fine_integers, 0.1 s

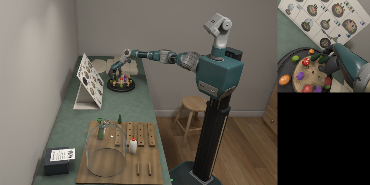R 209 -792 80, 3 1 -100, 93 -37 2, 37, tips 15 21 124, 24 73 126, 6 73 125, -10 39 63, -22 39 57. Base. Camera 1236 729 965, -57 -67 -49, -78 62 6
20922,-79184,7985,25948,17510,414,3704,1457,2086,12446,2381,7282,12556,616,7298,12521,-986,3940,6321,-2169,3922,5721,0,0,0

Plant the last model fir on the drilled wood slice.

20915,-79081,9022,25948,17510,413,3734,1475,2146,12447,2375,7261,12574,610,7242,12563,-991,3967,6462,-2170,3938,5850,-1,-1,-2
